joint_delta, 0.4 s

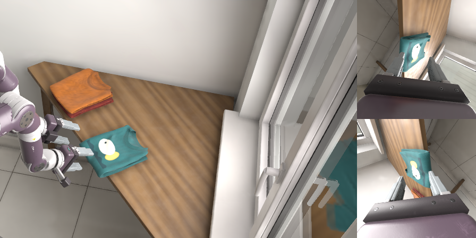R joints -24 47 47 85 20 -51 -86, 522 -48 112, 78 6 -62, -62 3 -78, 62. L joints -16 43 54 81 5 -50 -86, 532 72 115, 78 -15 -60, 61 -3 79, 61. Torso joints 754. Base. Camera 69 -991 1604, 44 48 -76, 82 -56 12

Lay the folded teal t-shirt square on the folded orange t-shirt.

R498519510486500465503500 L491520509485515468497504 B500500500
